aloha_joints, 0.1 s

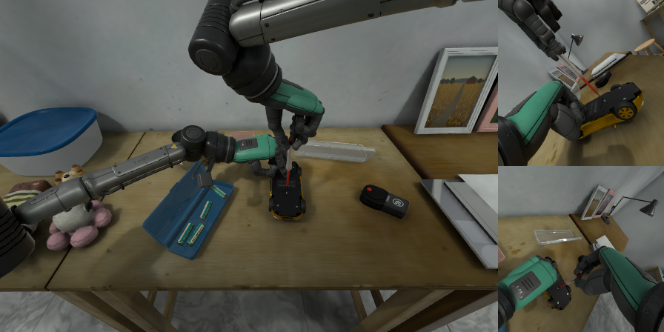R joints 141 5 -116 85 96 -102 127, 560 -37 177, 1 -8 -100, 49 -87 7, 1, tips 14 39 124, 24 57 126, 6 54 125, -10 43 56, -22 41 52. L joints 83 34 -76 79 -40 39 102, 607 -38 50, 11 -59 -80, -11 80 -60, 0, tips 21 -44 80, 17 -50 125, 6 -44 74, -10 -40 66, -22 -39 60. Torso joints 121. Base. Head 5 25. Camera 222 7 418, 74 7 -67, 8 -100 -2
[1.440, 0.600, -1.328, 1.374, -0.703, 0.688, 1.784, 0.00, 0.021, -0.044, 0.080, 0.017, -0.050, 0.125, 0.006, -0.044, 0.074, -0.010, -0.040, 0.066, -0.022, -0.039, 0.060, 2.463, 0.094, -2.025, 1.482, 1.670, -1.775, 2.222, 0.02, 0.014, 0.039, 0.124, 0.024, 0.057, 0.126, 0.006, 0.054, 0.125, -0.010, 0.043, 0.056, -0.022, 0.041, 0.052, 0.121, 0.000, 0.000, 0.000, 0.081, 0.429]

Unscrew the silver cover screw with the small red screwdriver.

[1.441, 0.598, -1.329, 1.371, -0.705, 0.689, 1.783, 0.00, 0.021, -0.044, 0.081, 0.016, -0.053, 0.125, 0.006, -0.044, 0.074, -0.010, -0.040, 0.066, -0.022, -0.039, 0.060, 2.516, 0.149, -2.022, 1.684, 1.621, -1.741, 2.433, 0.00, 0.017, 0.048, 0.121, 0.022, 0.048, 0.123, 0.006, 0.053, 0.124, -0.011, 0.043, 0.056, -0.022, 0.041, 0.051, 0.121, 0.000, 0.000, 0.000, 0.078, 0.429]
